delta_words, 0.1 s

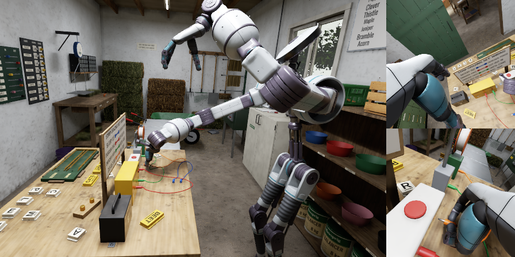R -263 608 1269, -22 98 -2, -9 0 100, 0, tips 25 40 133, 28 65 137, 9 55 79. L -47 -12 950, 0 100 0, 97 0 23, 119, tips 21 14 152, 30 -130 154, 6 -130 154. Base. Camera 643, 2 26 96, 100 -6 0

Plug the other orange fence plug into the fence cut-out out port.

R left 3t503527485i507473478m500500500 L right 0 B500500500
